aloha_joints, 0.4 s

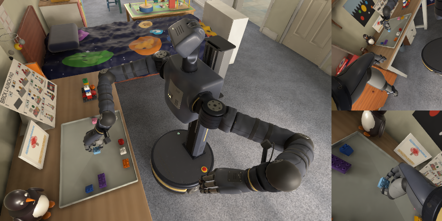R joints 79 19 -88 97 43 -89 89, 574 -21 64, 0 0 -100, 98 -19 0, 14, tips 15 26 124, 16 66 125, 7 44 68, -10 40 61, -21 40 55. L joints 91 126 -60 115 132 -93 -44, 223 471 284, 0 0 -100, -71 70 0, 96, tips 15 12 123, 21 -106 124, 4 -106 125, -13 -107 122, -28 -104 102. Torso joints 542. Base. Camera 499 571 902, -33 -58 -74, -88 48 2
[1.595, 2.192, -1.046, 2.015, 2.307, -1.618, -0.763, 1.00, 0.015, 0.012, 0.123, 0.021, -0.106, 0.124, 0.004, -0.106, 0.125, -0.013, -0.107, 0.122, -0.028, -0.104, 0.102, 1.385, 0.339, -1.536, 1.697, 0.748, -1.551, 1.560, 0.14, 0.015, 0.026, 0.124, 0.016, 0.066, 0.125, 0.007, 0.044, 0.068, -0.010, 0.040, 0.061, -0.021, 0.040, 0.055, 0.542, 0.000, 0.000, 0.000]

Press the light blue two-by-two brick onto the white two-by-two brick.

[1.596, 2.193, -1.049, 2.016, 2.306, -1.617, -0.765, 1.00, 0.015, 0.012, 0.123, 0.021, -0.106, 0.124, 0.004, -0.106, 0.125, -0.013, -0.107, 0.122, -0.028, -0.104, 0.102, 1.414, 0.618, -1.475, 1.904, 0.810, -1.541, 1.458, 0.00, 0.019, 0.061, 0.110, 0.021, 0.033, 0.110, 0.007, 0.044, 0.063, -0.010, 0.042, 0.057, -0.021, 0.041, 0.052, 0.542, 0.000, 0.000, 0.000]
